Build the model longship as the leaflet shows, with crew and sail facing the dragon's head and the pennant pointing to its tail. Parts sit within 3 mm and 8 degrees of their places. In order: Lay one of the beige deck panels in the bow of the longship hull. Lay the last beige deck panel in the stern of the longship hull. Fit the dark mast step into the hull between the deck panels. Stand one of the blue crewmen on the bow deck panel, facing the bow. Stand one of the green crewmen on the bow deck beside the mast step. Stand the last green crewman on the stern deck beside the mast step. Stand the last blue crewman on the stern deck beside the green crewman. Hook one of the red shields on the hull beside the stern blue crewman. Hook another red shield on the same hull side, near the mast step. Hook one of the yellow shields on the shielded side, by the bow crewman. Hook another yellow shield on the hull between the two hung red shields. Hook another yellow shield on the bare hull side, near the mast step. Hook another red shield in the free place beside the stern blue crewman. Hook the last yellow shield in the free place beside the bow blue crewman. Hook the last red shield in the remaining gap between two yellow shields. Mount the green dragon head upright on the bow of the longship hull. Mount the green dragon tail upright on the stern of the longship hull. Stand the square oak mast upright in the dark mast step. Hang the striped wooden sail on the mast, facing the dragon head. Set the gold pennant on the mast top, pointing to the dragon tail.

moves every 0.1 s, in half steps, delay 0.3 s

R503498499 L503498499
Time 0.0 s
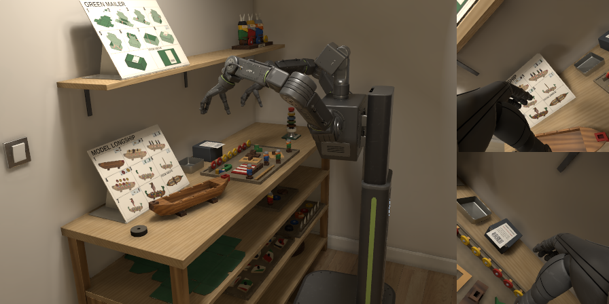C518 R525612798500600500408500540081t513490603i518589604m503590605r489590602l476588586e617573819 L484591671500600500592500461081t513510603i518411604m503410605r489410602l476412586e553561604

hold
Ri501500500r500491501l500498501
Rm501500500r500464495l502480506
Ri502500500m502500500r502447472l505455497
Rr502458456l506449473
Rr502482464l503470461
Rl502491469
Rl500500489
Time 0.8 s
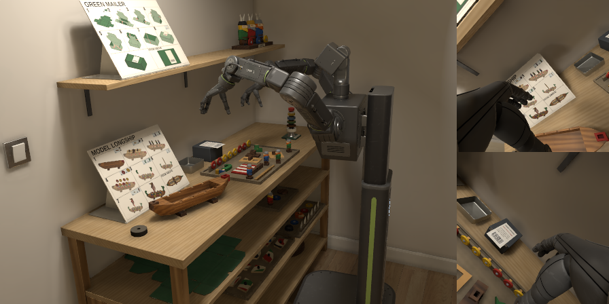C518 R525612798500600500408500540081t513490603i519589604m505590605r490541585l480552588e617573819 L484591671500600500592500461081t513510603i518411604m503410605r489410602l476412586e553561604

Ri500499500r500500496l500500496
R501500513500502500500t500506501i500491501m500494500
R499502533500506500500t500511501i500486501m500488500
R501504563500512500500t500512501i500487500m500488500
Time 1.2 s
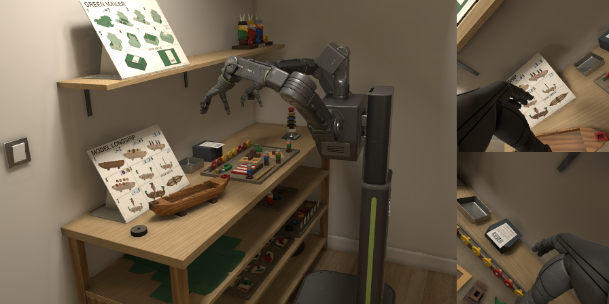C518 R525612798500600500408500540081t513489603i520589604m505590605r492533559l482532552e617573819 L484591671500600500592500461081t513510603i518411604m503410605r489410602l476412586e553561604

R506506591500518500500t500512500i500488500m500488500
R516510615500526500500t500512500i500488500m500488500e526524515
R526510636502532501500t500512500i500488500m500488500e530526516
R538512647502536501500t500512500i500495500m500488500e536526515
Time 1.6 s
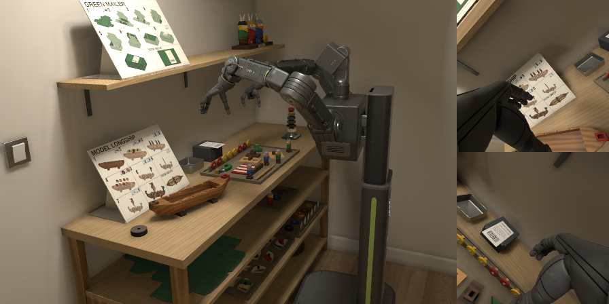C518 R525613805500600500410500544062t513501605i520574605m505577605r492533556l482533550e619575820 L484591671500600500592500461081t513510603i518411604m503410605r489410602l476412586e553561604

R548512651502538501500t500510500i500495500m500495500e534528514
R556514649502540501500t500503500m500495500e534530514
R566514646500544500500t500503500i500497500e531528511
R574516640501544498500t501511498i499494499m500493498r500501499l501500499e532526510
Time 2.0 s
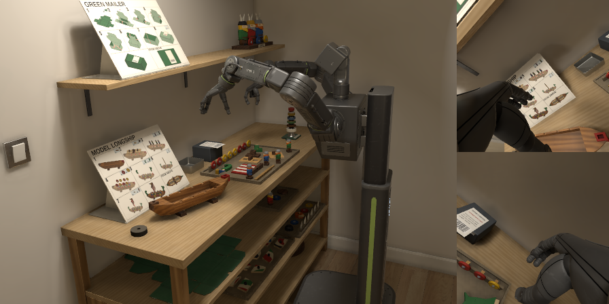C518 R529615828500600499420500560034t513516605i520562605m505562605r492533556l482533550e625580823 L484591671500600500592500461081t513510603i518411604m503410605r489410602l476412586e553561604

R585516635503546499500t500502500i500499500m500499500r500501500l501500500
R594516629503546499500
R604514621503548499500
R610514608501546498500
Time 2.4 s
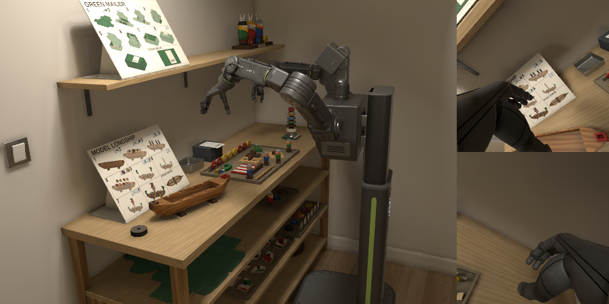C518 R541618854500600499437501578020t513524604i519556605m505557604r492534555l482533550e631585825 L484590671500600500592500461081t513510603i518411604m503410605r489410602l476412586e553561604

R613514593503544499500t500499500i500501500
R608512576503540499500
R600510556503534499500
R586508537500528500500e539518495
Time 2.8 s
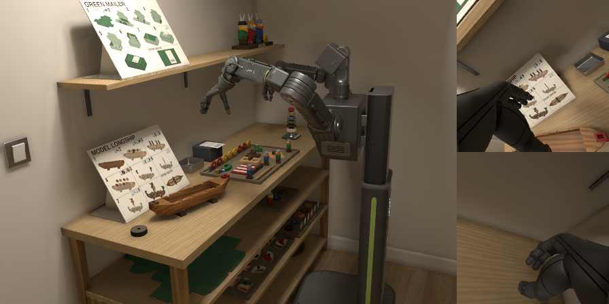C518 R558620874500600499461501592025t513521605i520558605m505559605r492534556l482533550e638592826 L484590671500600500592500461081t513510603i518411604m503410605r489410602l476412586e553561604

R571504519500520500500e539504493
R550502508501514498500e529498493
Re515496496
hold
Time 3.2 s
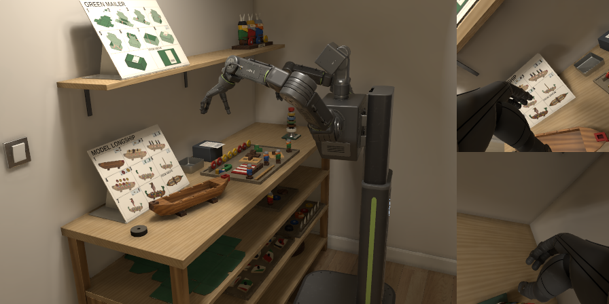C518 R575623884499600500479500598026t513520605i520559605m505559605r492534556l482533550e646596825 L484590671500600500592500461081t513510603i518411604m503410605r489410602l476412586e553561604

hold
R501498498500500500500
hold
hold
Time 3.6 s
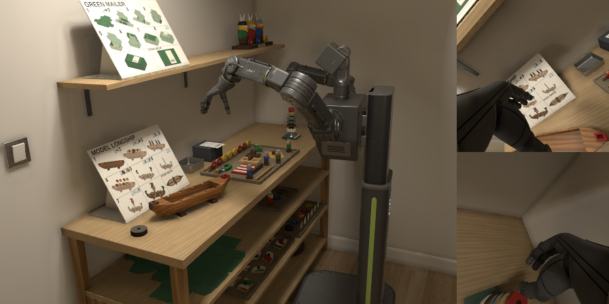C518 R579623885500600500484500599026t513520605i520559605m505559605r492534556l482533550e648596825 L484590671500600500592500461081t513510603i518411604m503410605r489410602l476412586e553561604

R502496497
R501490496e498490499 L501492498e499492502
R499478497e498478499 L501480498e499480502
R501462498e498462499 L502464497e499464502
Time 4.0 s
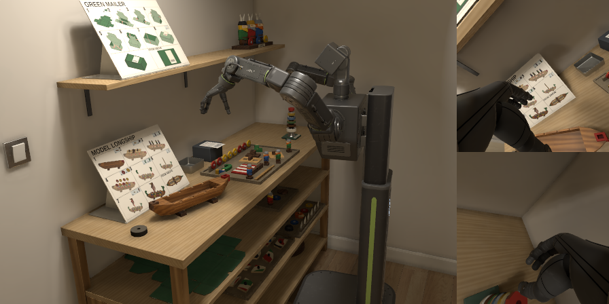C518 R580623885500600500484500599026t513520605i520559605m505559605r492534556l482533550e648596825 L484590671500600500592500461081t513510603i518411604m503410605r489410602l476412586e553561604

R501448498e498450499 L502450497e499452502
R502436497e498442499 L502438497e501444503
R502434497e497440501 L502436497e499444504
R501442498e498446499 L501444498e499446502
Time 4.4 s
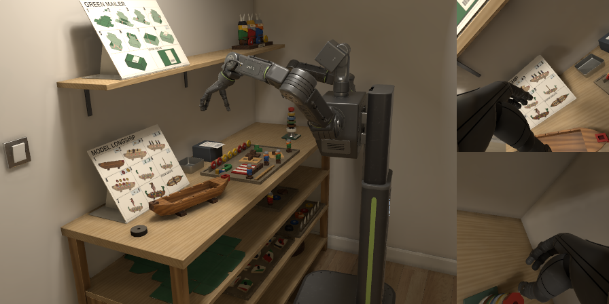C518 R579618885500600500484500599026t513520605i520559605m505559605r492534556l482533550e648591825 L484585671500600500592500461081t513510603i518411604m503410605r489410602l476412586e553556604

R501446498e498446499 L501446498e499448502
R501450498e500450500 L501450498e499450502
R502448497e500450500 L502448497e499450502
R502448497e500450500 L502450497e499450502
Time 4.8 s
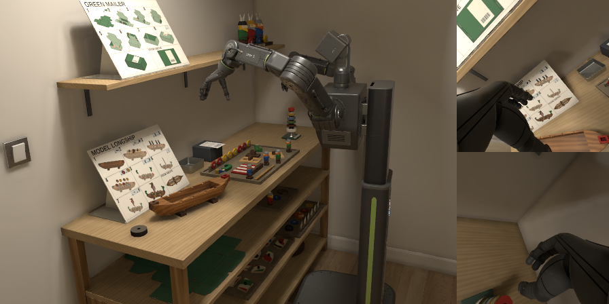C518 R579607885500600500484500599026t513520605i520559605m505559605r492534556l482533550e648581825 L484575671500600500592500461081t513510603i518411604m503410605r489410602l476412586e553547605

R502448497e500448500 L502450497e499450502
R501450498e500448500 L501452498e499450502
R501450498e500448500 L501450498e499450502
R501450498e500450500 L501450498e497450501
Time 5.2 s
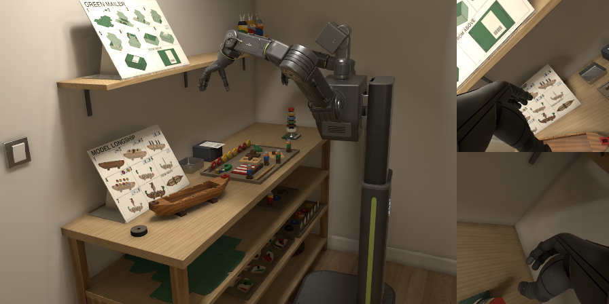C518 R579598885500600500484500599026t513520605i520559605m505559605r492534556l482533550e648572825 L484566671500600500592500461081t513510603i518411604m503410605r489410602l476412586e553538605

R502448497e500448500 L502448497e500448500
R502452497e500450500 L502452497e498450499
R502460497e502454501 L502462497e498452496
R502474497e503468499 L502476497
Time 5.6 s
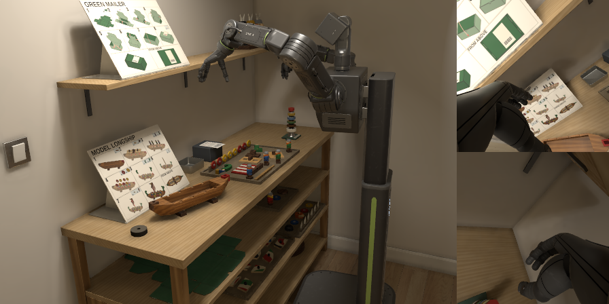C518 R579590885500600500484500599026t513520605i520559605m505559605r492534556l482533550e648564825 L484557671500600500592500461081t513510603i518411604m503410605r489410602l476412586e553529605

R501488498
hold
hold
hold
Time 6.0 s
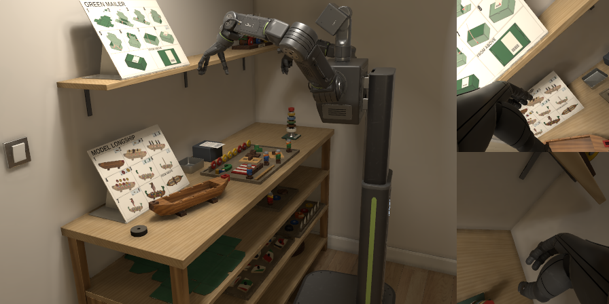C518 R579585885500600500484500599026t513520605i520559605m505559605r492534556l482533550e648558825 L484553671500600500592500461081t513510603i518411604m503410605r489410602l476412586e553523604

hold
hold
B500505499
B500513498
B499523497
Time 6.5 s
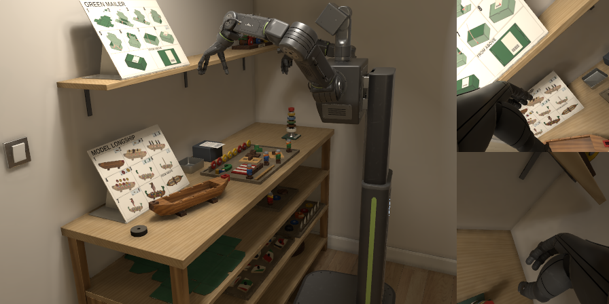C518 R579585885500600500484500599026t513520605i520559605m505559605r492534556l482533550e648557825 L484552671500600500592500461081t513510603i518411604m503410605r489410602l476412586e553523604

B499532496
L497502486 B499540495
B499547494
B498554494
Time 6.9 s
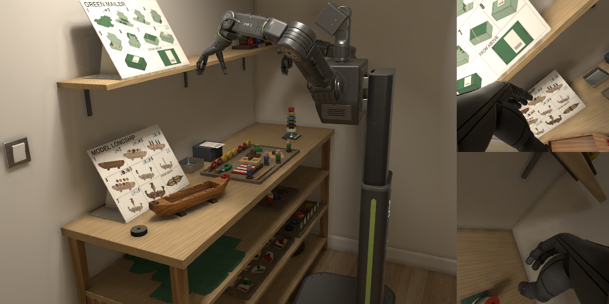C518 R578586878500600500485500599026t513520605i520559605m505559605r492534556l482533550e646557817 L481552665500600500592500460081t513510603i518411604m503410605r489410602l476412586e549524596

B498559493
B498564492
B498567491
B498569491
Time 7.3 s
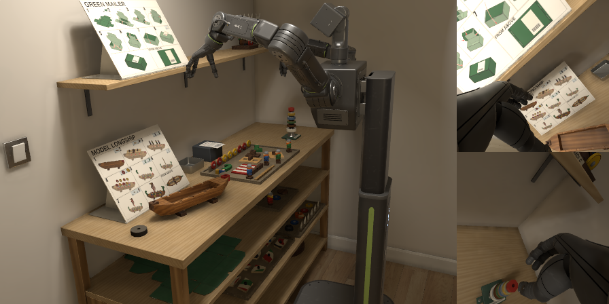C518 R573585858500600500486500599026t513520605i520559605m505559605r492534556l482533550e640557796 L472552647500600500591500458081t513510603i518411604m503410605r489410602l476412586e539523578

B499570491
B499570491
B498568491
B498565492
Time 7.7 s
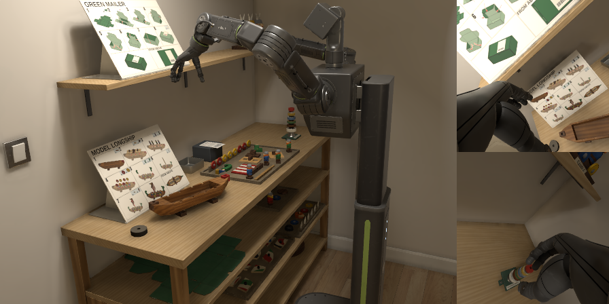C518 R566585832500600500489500599026t513520605i520559605m505559605r492534556l482533550e632557769 L460552624500600500590500456081t513510603i518411604m503410605r489410602l476412586e525523553

B498561492
B498556493
B498550494
B499544495
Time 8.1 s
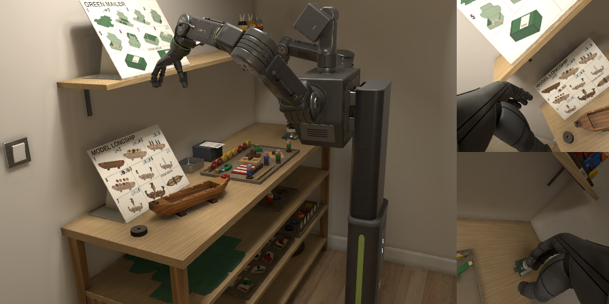C518 R559585808500600500492500600026t513520605i520559605m505559605r492534556l482533550e623557743 L448553602500600500589500454081t513510603i518411604m503410605r489410602l476412586e511523530

B499536495
B499527496
B500518498
B500509499
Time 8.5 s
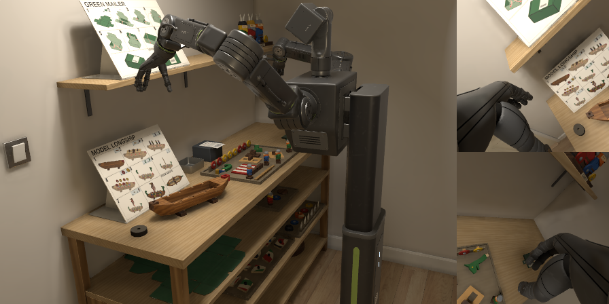C518 R554584791500600500493500600026t513520605i520559605m505559605r492534556l482533550e617557725 L439553587500600500588500452081t513510603i518411604m503410605r489410602l476412586e501523515

R507502504
hold
hold
hold
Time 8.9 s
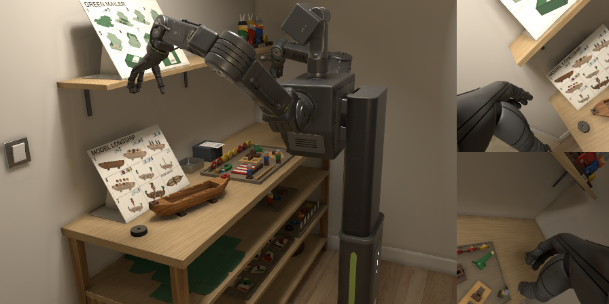C518 R553585787500600500494500600026t513520605i520559605m505559605r492534556l482533550e615557721 L437553583500600500588500452081t513510603i518411604m503410605r489410602l476412586e499523511

hold
R494516501503502499500
R489540512503504499500
R485574526506506499500e479512510
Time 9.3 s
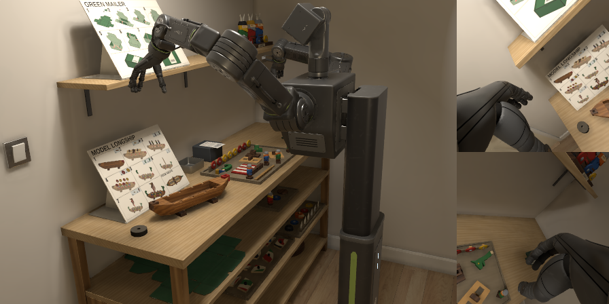C518 R553585788500600500494500600026t513520605i520559605m505559605r492534556l482533550e615558721 L437552584500600500588500452081t513510603i518411604m503410605r489410602l476412586e499523511

R480600533507506497500e472522513
R480628533508506498500e472530513
R483646529507504500500e469534513
R489656519506502502500e472540513
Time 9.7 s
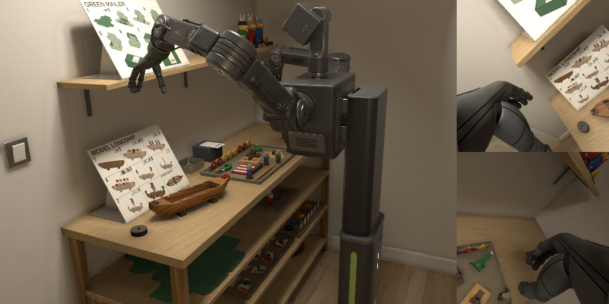C518 R550595792501600502496498600026t513520605i520559605m505559605r492534556l482533550e612559722 L437552584500600500588500452081t513510603i518411604m503410605r489410602l476412586e499523511

R496660509504500501500e472546513
R504662498502498501500e476548510
R510662490499496502500e477546506 Le497502501
R518652481496496502500
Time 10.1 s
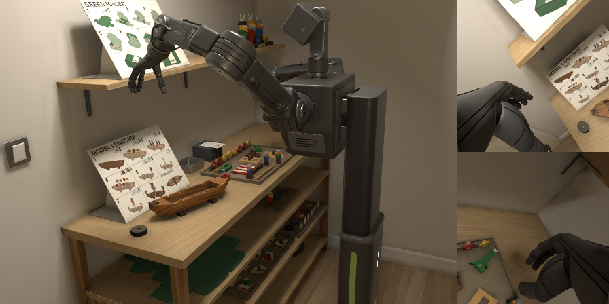C518 R548622796502600506498494600026t513520605i520559605m505559605r492534556l482533550e607565724 L437552584500600500588500452081t513510603i518411604m503410605r489410602l476412586e499523511

R521636476495496504500
R523614472493496503500
R522594474493496503500
R519570479
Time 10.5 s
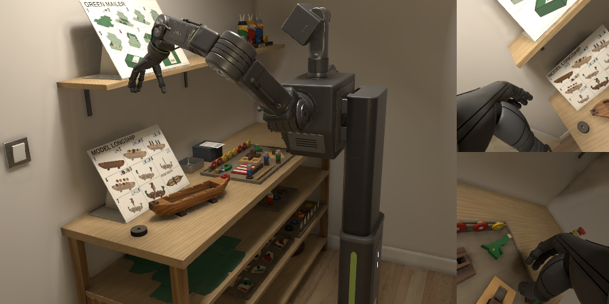C518 R550649794501600504496496600026t513520605i520559605m505559605r492534556l482533550e603573725 L437552584500600500588500452081t513510603i518411604m503410605r489410602l476412586e499524511

R513550485497498501500
R507528490
hold
hold
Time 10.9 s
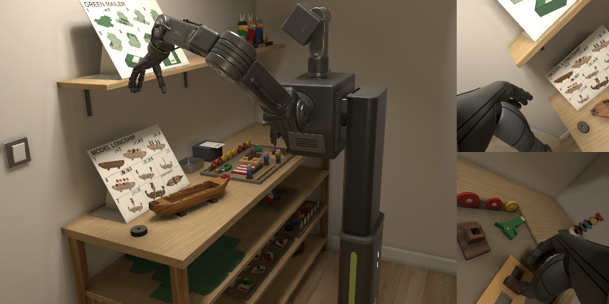C518 R553663790500600501494499600026t513520605i520559605m505559605r492534556l482533550e601577725 L437552584500600500588500452081t513510603i518411604m503410605r489410602l476412586e499524511

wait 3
R502496497
hold
R502496497
hold
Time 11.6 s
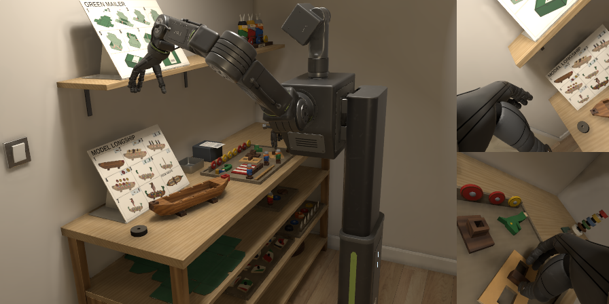C518 R553665790500600500494500600026t513520605i520559605m505559605r492534556l482533550e601577725 L437552584500600500588500452081t513510603i518411604m503410605r489410602l476412586e499524511

hold
R503516499499500502500
R507532500
R507542500
R504538498
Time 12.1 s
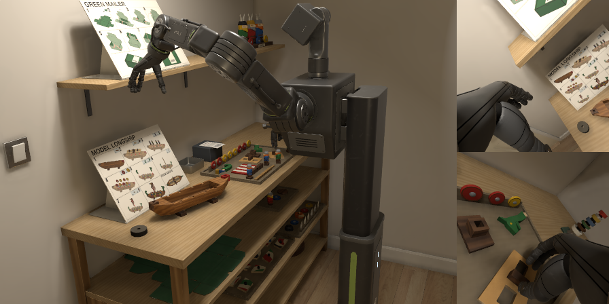C518 R553665790500600500494500600026t513520605i520559605m505559605r492534556l482533550e601577725 L437552584500600500588500452081t513510603i518411604m503410605r489410602l476412586e499524511

R501524498
hold
hold
hold
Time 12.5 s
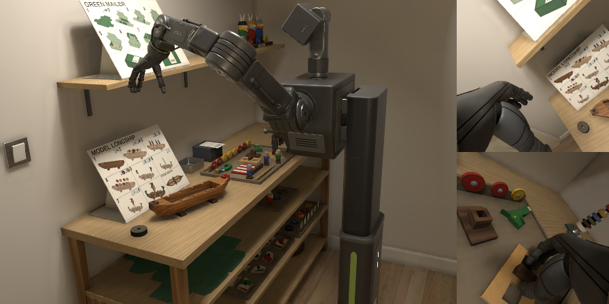C518 R554672790500600500494500600026t513520605i520559605m505559605r492534556l482533550e598580725 L437552584500600500588500452081t513510603i518411604m503410605r489410602l476412586e499524511

Rt500503500i500497500m500497500
Rt500505500i500495500m500495500
Rt500505500i500495500m500495500
Rt500505500i500495500m500495500
Rt500504500i500495500m500495500
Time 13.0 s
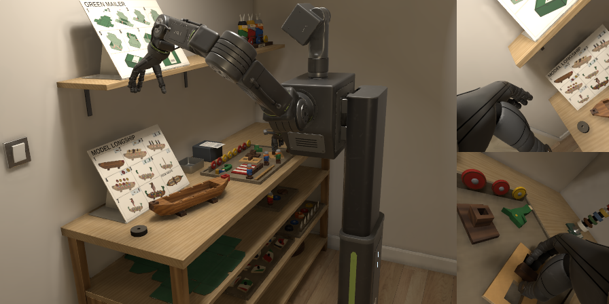C518 R554672790500600500494500600021t513523605i520556605m505556605r492534556l482533550e597581725 L437552584500600500588500452081t513510603i518411604m503410605r489410602l476412586e499524511

Rt500504500i500495500m500495500
Rt500505500i500495500m500494500
Rt500501500i500497500m500499500
Rt500507498i499497499m500497498r500500499l500500499
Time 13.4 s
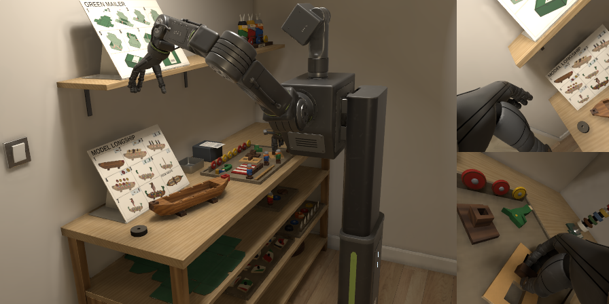C518 R554672790500600500494500600010t513527605i520550606m505550606r492534556l482533550e597580725 L437552584500600500588500452081t513510603i518411604m503410605r489410602l476412586e499524511

Rt501513496i499495498m500495497r500500497l500500498
R501496498t502517494i499494497m500493496
R502482497t502515494i499493497l501500498
R499462494t502516494i499492497m499492496r500500498l501500498
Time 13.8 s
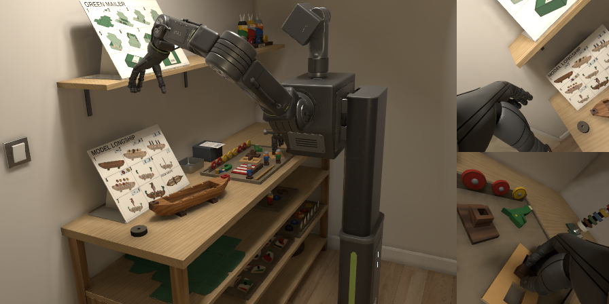C518 R554672790500600500494500600008t513528605i520549606m505549605r492534555l482533549e597580725 L437552584500600500588500452081t513510603i518411604m503410605r489410602l476412586e499524511

R493434486500494500500r500500498
R485412473500488500500r500500498l500500498
R468398447500474500500
R452392421500460500500r500500498l500500498
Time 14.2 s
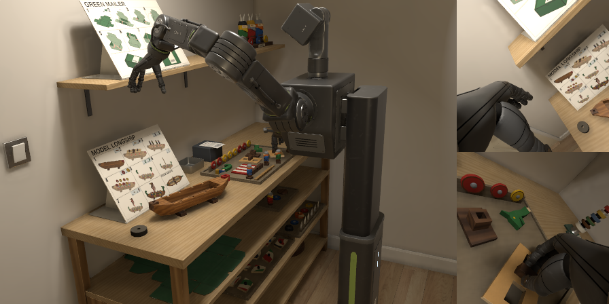C518 R553667789500600500493500600007t513529604i520549605m505549605r492534552l483533547e601578725 L437552584500600500588500452081t513510603i518411604m503410605r489410602l476412586e499524511

R436400399500448500500
R424410384500442500500
R418426375500436500500r500501498l500501499
R415438368497434501500
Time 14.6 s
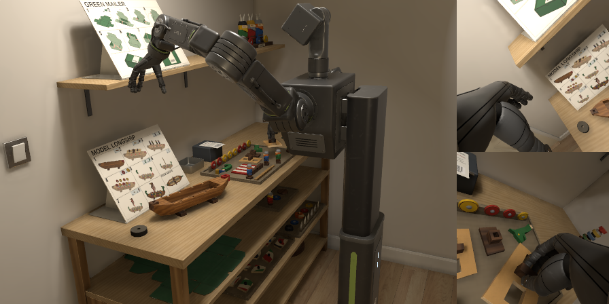C518 R546650778500600500474500596007t513529604i521549605m505549605r492534550l482533545e613573723 L437552584500600500588500452081t513510603i518411604m503410605r489410602l476412586e499524511

R412448366497430501500
R412456363497430501500
R411464360500428500500
R409472359500428500500e452488518
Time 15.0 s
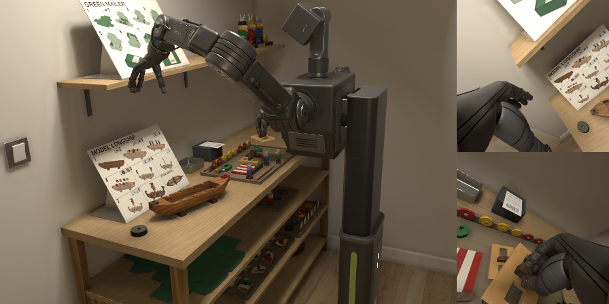C518 R532638757500600500439500580007t513529604i521549605m505549605r492535548l482534544e617572721 L437552584500600500588500452081t513510603i518411604m503410605r489410602l476412586e499524511

R408478358500428500500i498491497r500501499l500501499e434484518 Le500496500
R408484358497428501500e423484518
R408488358497428501500e407482517
R409494356497428501500
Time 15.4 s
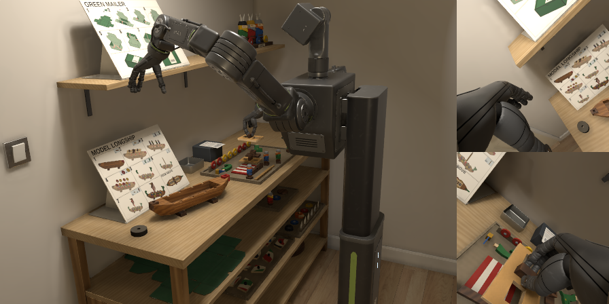C518 R516633733500600501412500547007t513529604i521549605m505549605r492535548l482534544e610571724 L437552584500600500588500452081t513510603i518411604m503410605r489410602l476412586e499523511

R408498358498428499500
R409506356498428499500
R408514358499428502500
R409522359499428502500e355498479
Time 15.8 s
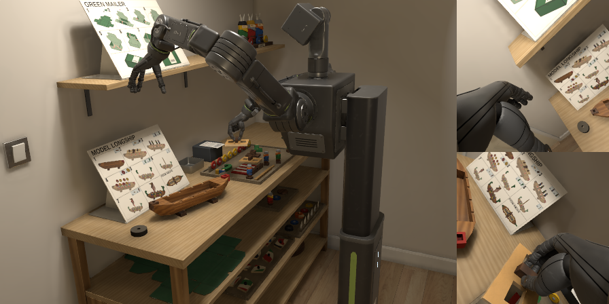C518 R500631709500600501400500507007t513529604i520549605m505549605r492536547l482535543e593568726 L437552584500600500588500452081t513510603i518411604m503410605r489410602l476412586e499523511

R411534360499428502500e355506467
R413544364497432501500e353520456
R423560378497438501500e371544449
R434568395499448502500e386552444
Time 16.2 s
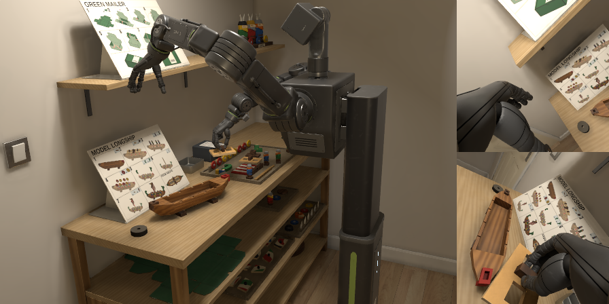C518 R484634685501600501407501464007t513529604i520549605m505549605r492536547l482535543e569567724 L437552584500600500588500452081t513510603i518411604m503410605r489410602l476412586e499523510

R455580424499462502500
R472582449499476502500
R487570477
R497556491
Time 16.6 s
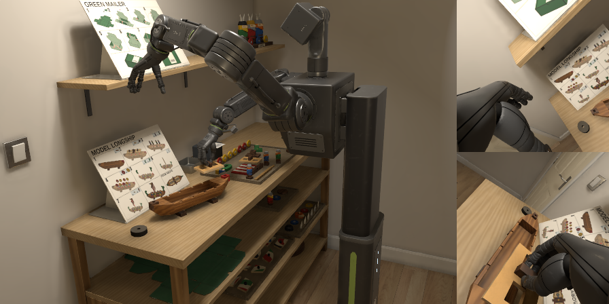C518 R471646667501600501423501436007t513529604i520549605m505549605r492536547l482535543e549575715 L437553584500600500588500452081t513510603i518411604m503410605r489410602l476412586e499524511

R502532497
R503514499
hold
hold
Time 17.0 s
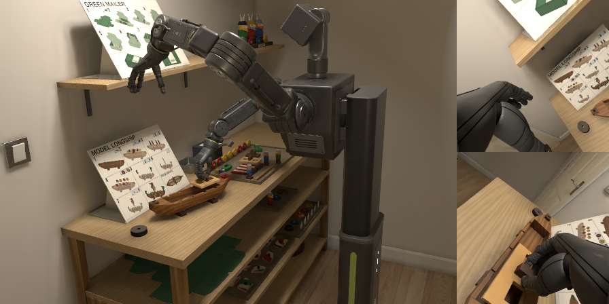C518 R469656664501600500426501432007t513529604i520549605m505549605r492536547l482535543e545582712 L437552584500600500588500452081t513510603i518411604m503410605r489410602l476412586e499524511

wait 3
R504500501
hold
hold
R506498499506500509500
R507498497512500518500
R506498494510500517500e499480502
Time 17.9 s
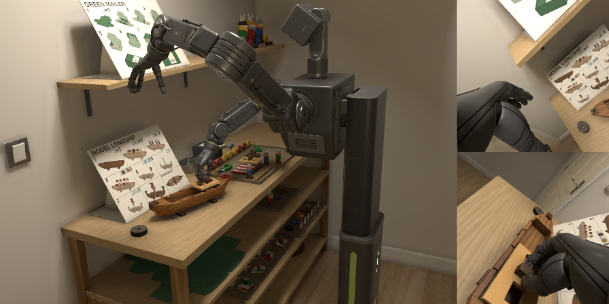C518 R470657664500600500426500432007t513529604i520549605m505549605r492536547l482535543e545582712 L437552584500600500588500452081t513510603i518411604m503410605r489410602l476412586e499524511

R505502496
R504504498
R503506499
R503504499
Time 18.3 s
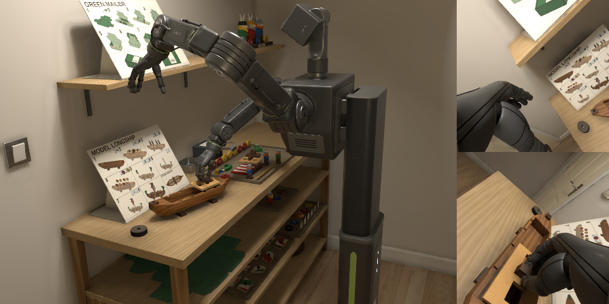C518 R470657663492600506426498432007t513529604i520549605m505549605r492536547l482535543e546580713 L437552584500600500588500452081t513510603i518411604m503410605r489410602l476412586e499523511

R503504499
R505502496
R508502496t503516494m500493497r499501500
R505502496497500498500
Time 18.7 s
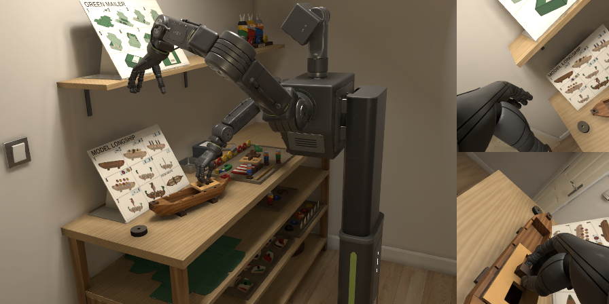C518 R470658663492600506426498432007t513529604i520549605m505549605r492536547l482535543e545580712 L437553584500600500588500452081t513510603i518411604m503410605r489410602l476412586e499523511

R503504499493500496500
R501506503493500493500
R501506503493500493500
R501504503493500493500
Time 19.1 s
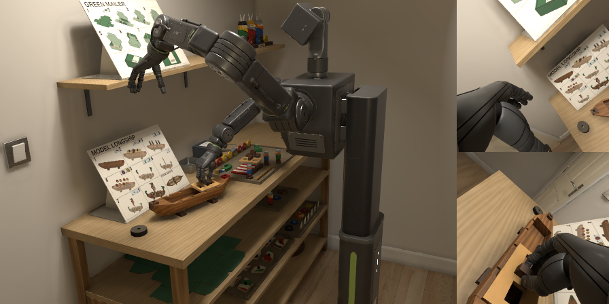C518 R470659663493600504426498433007t513529604i521549605m506549605r491536547l482535543e545581712 L437552584500600500588500452081t513510603i518411604m503410605r489410602l476412586e499523510

R501504503493500493500
R501506503493500496500
R501508503
hold
